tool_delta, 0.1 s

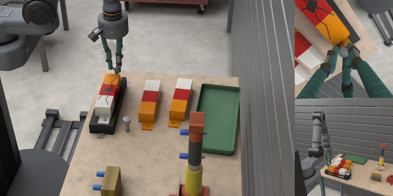R -130 984 1436, 0 100 0, -100 0 4, 24. Base. Camera 1084, -1 62 79, 100 2 0

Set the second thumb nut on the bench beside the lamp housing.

R500500499500500445490 B500500500
